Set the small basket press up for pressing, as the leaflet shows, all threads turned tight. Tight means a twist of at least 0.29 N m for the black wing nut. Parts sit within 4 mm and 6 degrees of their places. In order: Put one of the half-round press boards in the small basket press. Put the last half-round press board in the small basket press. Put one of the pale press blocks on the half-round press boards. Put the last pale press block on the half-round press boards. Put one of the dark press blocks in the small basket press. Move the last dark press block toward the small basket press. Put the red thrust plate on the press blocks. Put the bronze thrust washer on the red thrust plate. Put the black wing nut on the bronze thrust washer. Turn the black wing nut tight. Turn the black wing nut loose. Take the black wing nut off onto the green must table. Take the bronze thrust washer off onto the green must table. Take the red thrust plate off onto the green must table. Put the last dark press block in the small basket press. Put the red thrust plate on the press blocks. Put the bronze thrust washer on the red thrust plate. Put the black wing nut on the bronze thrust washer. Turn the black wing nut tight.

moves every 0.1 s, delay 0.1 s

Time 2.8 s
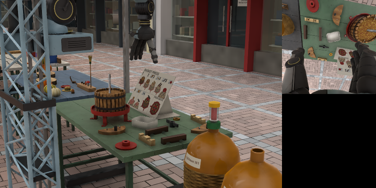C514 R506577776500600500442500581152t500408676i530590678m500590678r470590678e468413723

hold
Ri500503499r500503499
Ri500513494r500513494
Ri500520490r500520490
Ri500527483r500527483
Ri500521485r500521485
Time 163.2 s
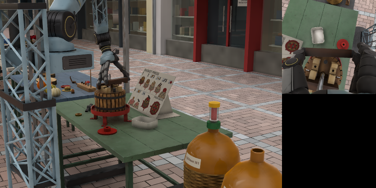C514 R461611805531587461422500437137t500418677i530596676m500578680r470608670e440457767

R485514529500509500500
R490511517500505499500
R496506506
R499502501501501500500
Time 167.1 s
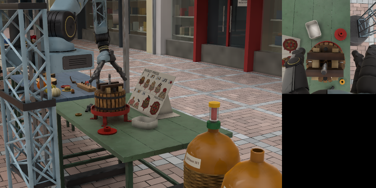C514 R454611808520591464412501453149t500413677i530621660m500585679r470622660e443453763

R497504443514504508500t500509499m500490499
R496521444514505508500t500508500m500490500
R496536449512505507500t500507500m500490500e510497493
R497548457510503506500t500507500m500489500
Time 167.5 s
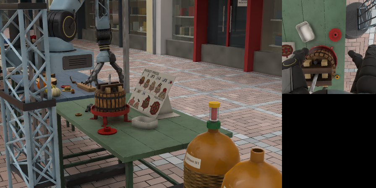C514 R452616785509598482409501459125t500423676i530621660m500572678r470621660e447443753

R497554466509503505500t500507499m500489500
R498556472508502504500t500507499m500489500
R498556477506502502500t500507499m500489500
R498555484505501501500t500508500m500489500
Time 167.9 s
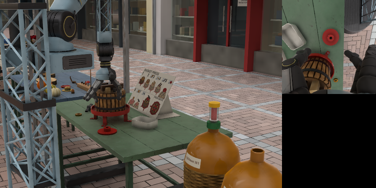C514 R451639771502600495407499463103t500432676i530621660m500558678r470621660e445459767

R499550489504501501500t500509500m500488500
R500537493t500509500m500488500
R501524496502500500500t500510500m500495500
R500511499t500509500m500496500
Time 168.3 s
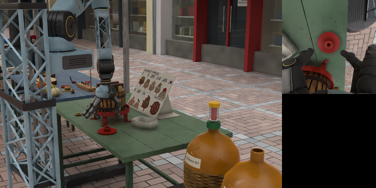C514 R450658767500600499407500465080t500441676i530621660m500544678r470621660e440476779

Rt500509500
Rt500510500
Rt500501500m500498500
Rt500507499i500502498m500486498r500502499
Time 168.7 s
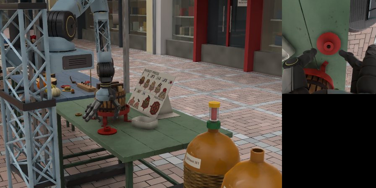C514 R450660766500600500407500464068t500451676i530621660m500542678r470621660e439477780

Rt500502500i500504497m500499500r500504497
Rt500501500m500501500
R500500501t500503500m500506501
Rr500501499
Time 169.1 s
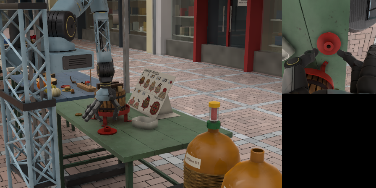C514 R450660767500600500407500464062t500453676i530623658m500539678r470624658e438477780

hold
Rm500501500
hold
R500506499
R500514499m500499500
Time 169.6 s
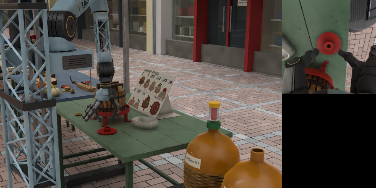C514 R450660767500600500407500464061t500456675i530625657m500541678r470623658e439477780

R500521500t500504500m500496500e503522508
R501524500m500495500e503525509
R501523499t500505500m500495500e498524510
R500518499t500504500m500496500e497520508
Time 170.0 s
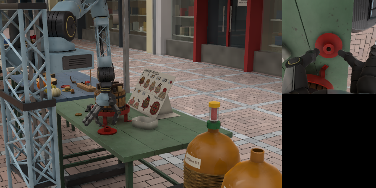C514 R451670767500600500407500464055t500459676i530625657m500537678r470623658e439489784

R500511500t500501500e499513504
Rt500508499i500496503m500487497r500499501e498504502
R500500500t500501500i500500499m500499500r500502498
Rt500504499i500500501m500494499r500501499
